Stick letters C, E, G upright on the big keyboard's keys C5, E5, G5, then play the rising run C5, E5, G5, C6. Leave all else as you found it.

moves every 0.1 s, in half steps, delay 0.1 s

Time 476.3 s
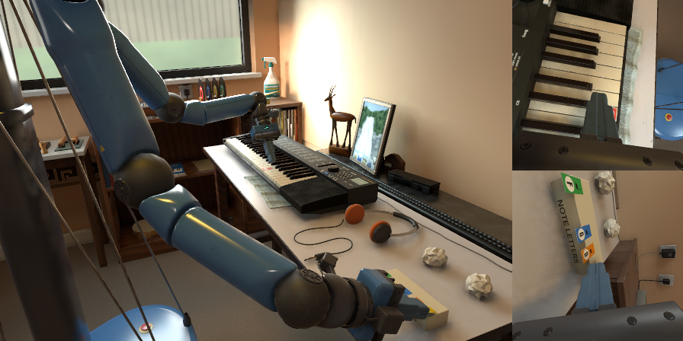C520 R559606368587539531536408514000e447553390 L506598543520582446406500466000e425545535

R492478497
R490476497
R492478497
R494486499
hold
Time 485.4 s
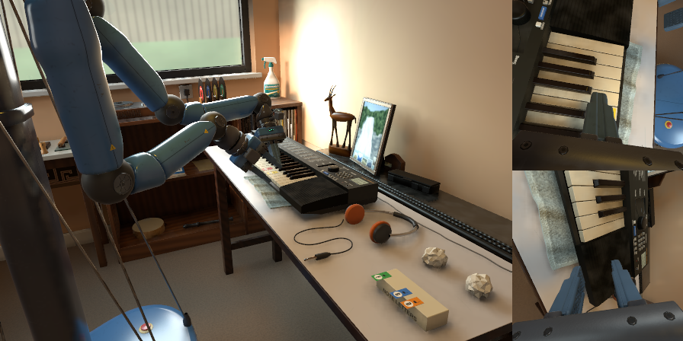C520 R506590490567570525565428524040e420560412 L510597532520582446406500466000e425546531

R531496402
R531498402
R530500404500500498500
R532500404502500496500
R531500402502502496500
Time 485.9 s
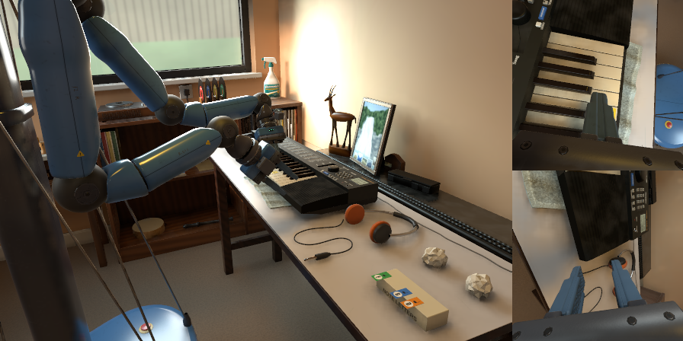C520 R514589466567570524566429524040e410559404 L510597532520582446406500466000e425546531

R531500402501502494500
R531502402501500492500
R531504402501500492500
R533504402503502490500
R534504404503502488500
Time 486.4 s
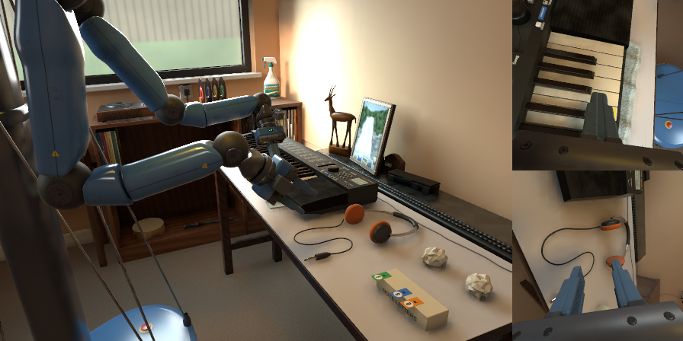C520 R523589436571566526562425523040e403559407 L510597532520582446406500466000e425546531

R534506404503500488500
R532510404505500487500
R532512404504500485500
R534514404504500485500
R532518404504502485500
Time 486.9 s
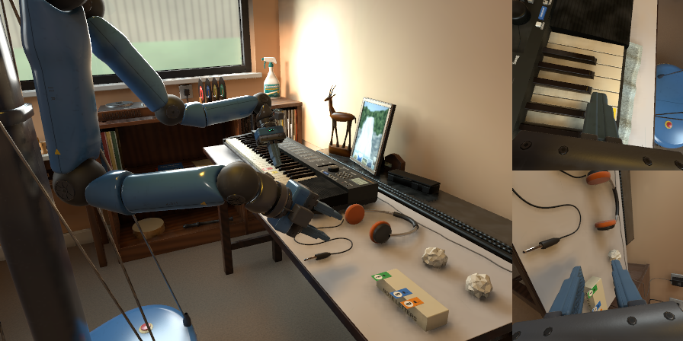C520 R532591410578555529552416519040e409559412 L510597532520582446406500466000e425546531

R530522406504502485500
R530526410504500485500
R529528416503500488500
R524526429503500490500
R516520448501500494500
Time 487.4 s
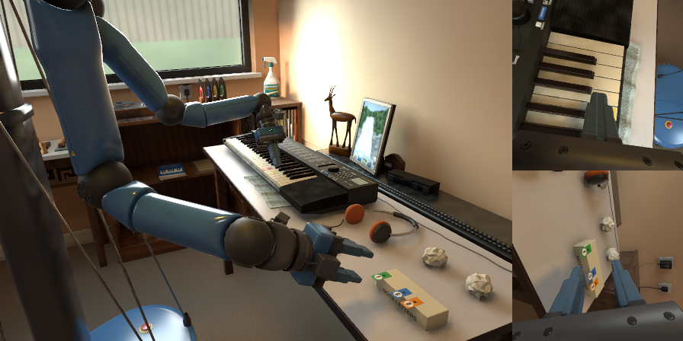C520 R541598385585542531540409515040e423560406 L510597532520582446406500466000e425546531

R510514467502502496500
R504508483
L500500500
hold
hold
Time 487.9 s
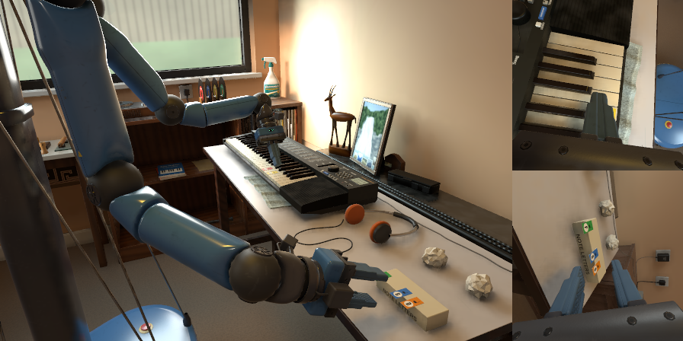C520 R543601376587539531536408513040e429559402 L510598532520582446406500466000e425546531

R509504505
R519510508
R527514511
R532518513
R530516513
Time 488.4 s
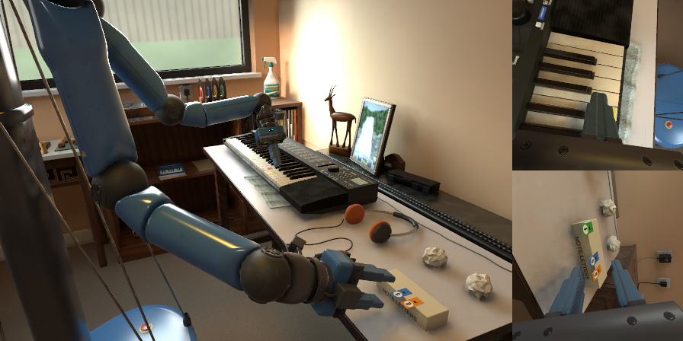C520 R548604378587539531536408513040e431558401 L510597532520582446406500466000e425546531

R527510509
R523506508
R519502508
R511500505
hold
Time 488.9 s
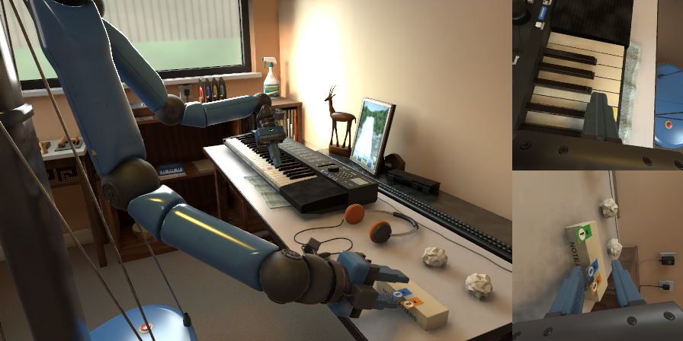C520 R554606381587539531536408513040e437557399 L510598532520582446406500466000e425546531

R500500500
R500500500500500500460
hold
hold
hold
hold
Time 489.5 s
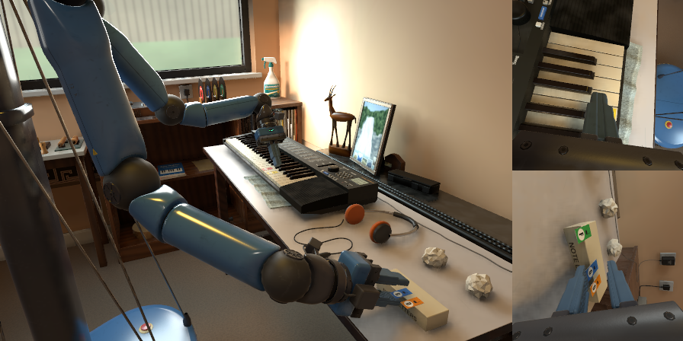C520 R555606381587539531537408513022e438557399 L510598532520582446406500466000e425546531

hold
hold
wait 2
R500496500
R498490500
R494484499
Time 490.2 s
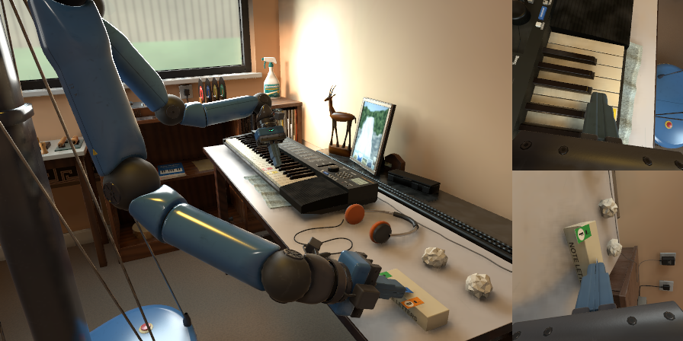C520 R555606381587539531536408513000e438557399 L510598532520582446406500466000e425546531

R491480495
R489476495
R490478497
R494488499
hold
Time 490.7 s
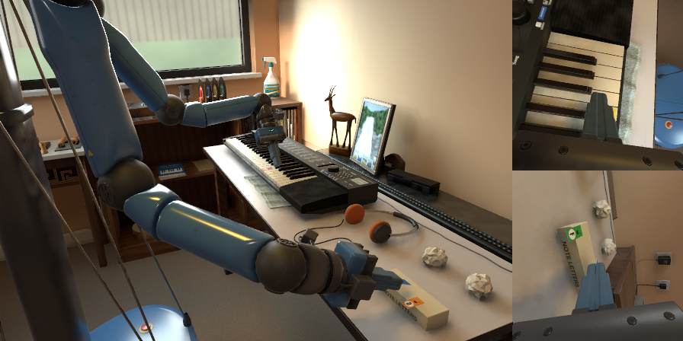C520 R553601380587539531537408513000e435558400 L510598532520582446406500466000e425546531

hold
R494490519498500502500
R487480542497500506500
R477476565497500510500
R471472580495500513500
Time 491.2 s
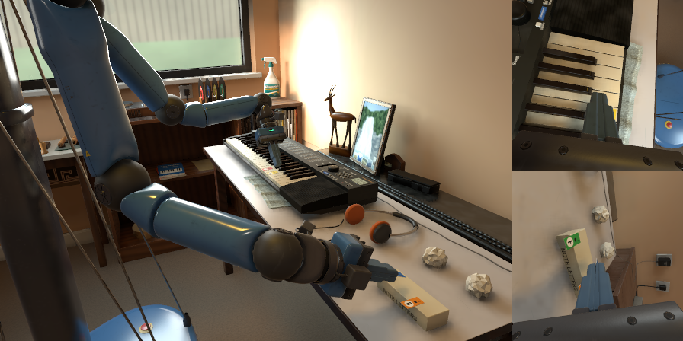C520 R551598384586541531539409514000e431559403 L510598532520582446406500466000e425546531

R468472588493498513500
R468476590494498515500
R466482592496500517500
R466484594496500515500
R466486594496500515500
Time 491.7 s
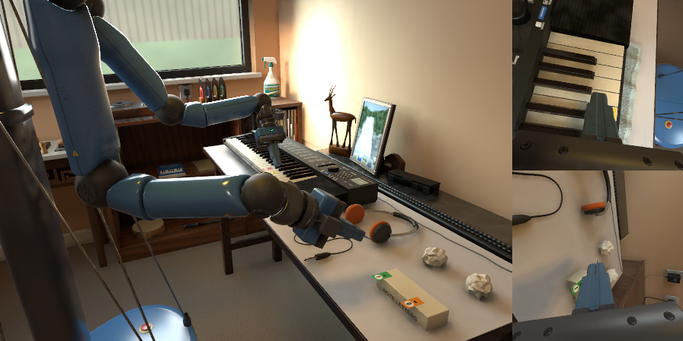C520 R543592408579554528551416519000e418560409 L510598532520582446406500466000e425546531

R466490594496500515500
R464492595497500512500
R466494596497498510500
R466496596497498510500
R466496596497500508500
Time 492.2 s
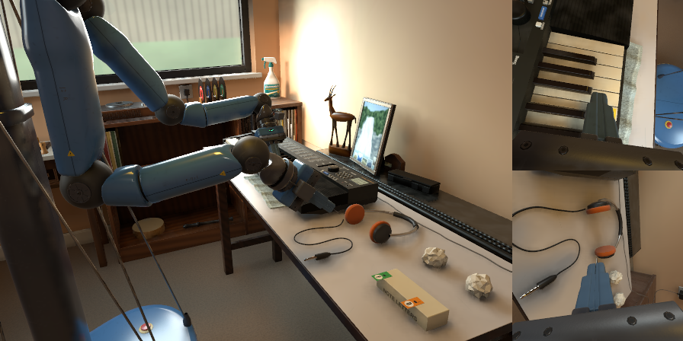C520 R534589432573564525560423522000e412560409 L510598532520582446406500466000e425546531

R466498596499500508500
R466496596499498506500
R466496596498498504500
R466498596
R466500596
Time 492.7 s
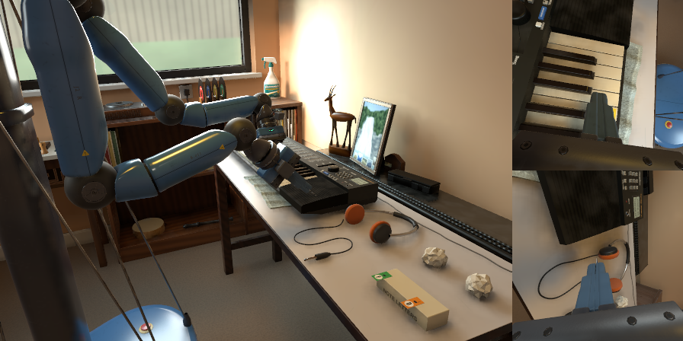C520 R524588461567570524565429525000e416560408 L510598532520582446406500466000e425546531

R466502596
R469504598502500500500
R468506596502500498500
R468508596502498498500
R468512596504498496500
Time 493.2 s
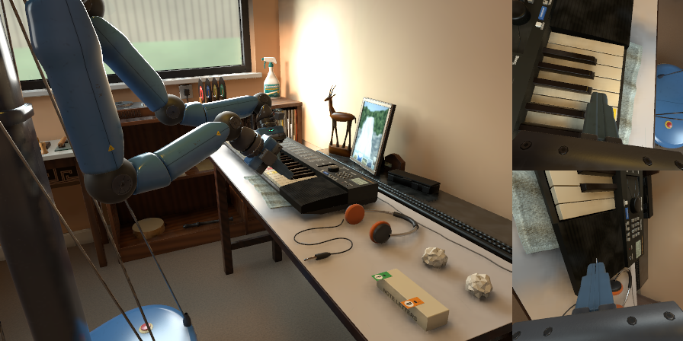C520 R515589487568569524565428524000e422560414 L510598532520582446406500466000e425546531

R468516596504500496500
R468518592502500496500
R471520586502498496500
R474522573
R482518554
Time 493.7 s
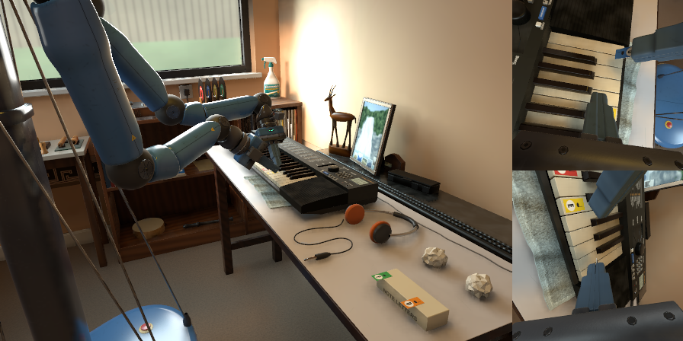C520 R507593511571566525562425523000e428558428 L510598532520582446406500466000e425546531

R488512534502500500500
R494506515
hold
R500498500
hold
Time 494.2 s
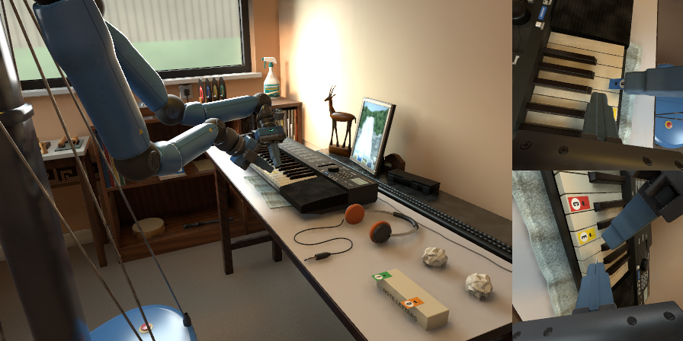C520 R504597521571565526561424523000e429556434 L510598532520582446406500466000e425546531

hold
hold
R510506503 L503500490
R519512506 L508500477
R519514506 L512504466
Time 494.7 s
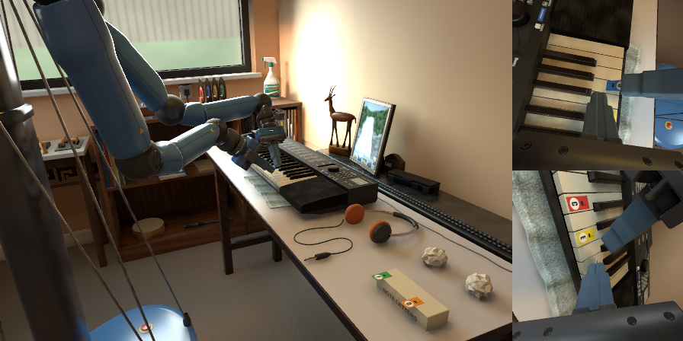C520 R505598522571565526561424523000e429556434 L510598531520582446406500466000e426546531

R512516503 L514508462
R506514501 L512514464
R502510500 L509518473
R502506500 L504518483
R502502500500500500510 L502516496
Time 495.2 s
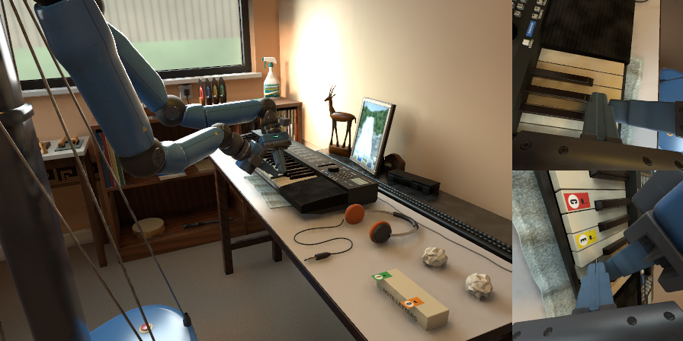C520 R508602522571565526561424523000e431555436 L513601522520582446406500466000e427546527

R500500500500500500507 L500512500
L500510500
hold
L498510500
hold
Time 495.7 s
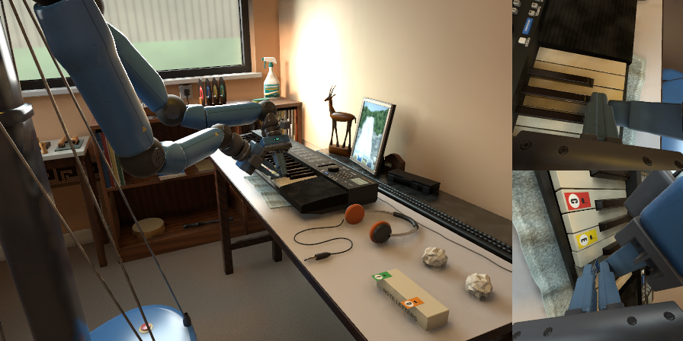C520 R508602522571565526561424523005e431555436 L514603522520582446406500466000e427545527

R498498500
R494500497 L500508500
R489502495 L500510500
R490504497 L498512500
R490508497 L498512500
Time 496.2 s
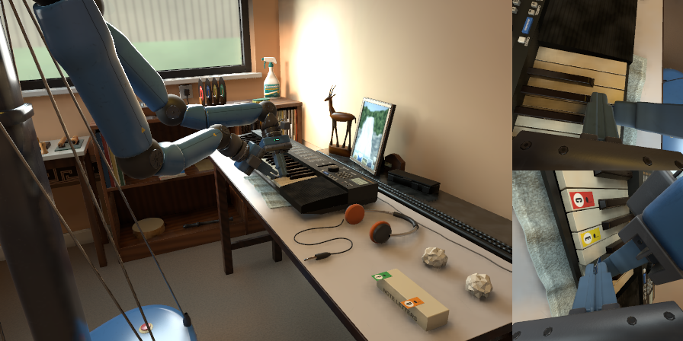C520 R506602522571565526561424523004e430555435 L514603522520582446406500466000e427545527

R492510497
R492510497 L500506500
R490506497 L500506500
R487502495 L500508500
R483500494 L500510500
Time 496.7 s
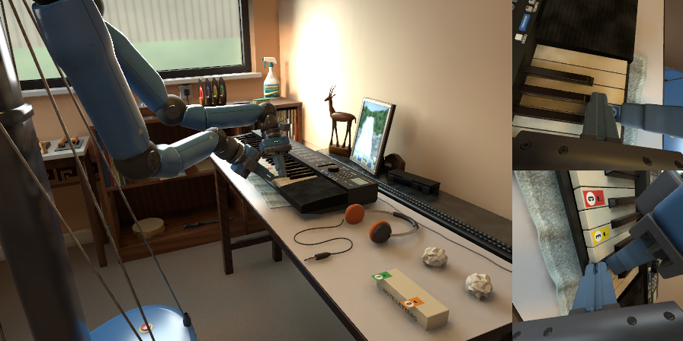C520 R503604521571565526561424523004e429556434 L514604522520582446406501466000e427545527

R481496492500500500536
R483490494 L500512500
R487488495 L500508500
R492488497 L500496500
R494488499 L500480500
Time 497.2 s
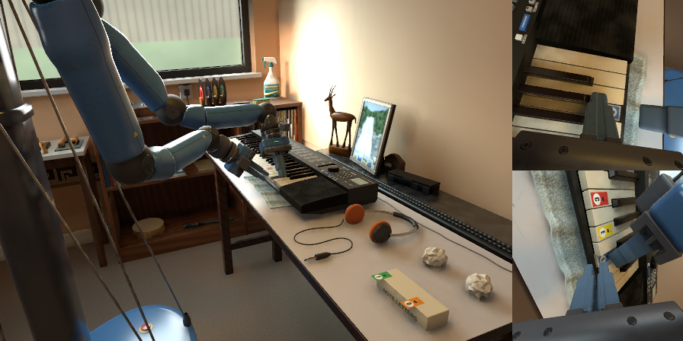C520 R499602519571565526561424523015e427557431 L513604522520582446406501466000e427545527

R496490498 L500468500
R498492500 L500466500
L500478500
R500498500 L500492500
L500500500
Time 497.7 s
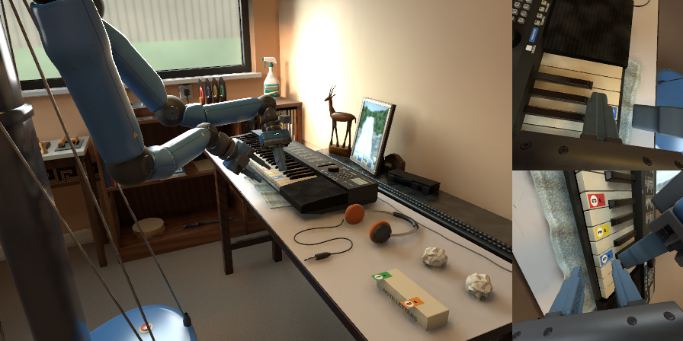C520 R498600519571565526561424523040e426557430 L514598522520582446406500466000e427546527

hold
hold
hold
R506486483497500506500 L493496513
R510470465495500513500 L485494528
R513460452496500515500 L475496545
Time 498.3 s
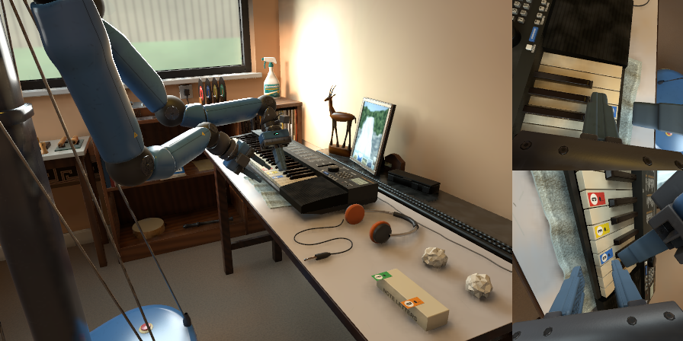C520 R498599518570567525563426523040e426557429 L513598523520582446406500466000e426546527

R516456446494500517500 L466498558
R518454444492500519500 L463504564
R516454444492500519500 L465510562
R516454444492500519500 L471514549
R518454444492502519540 L480514534
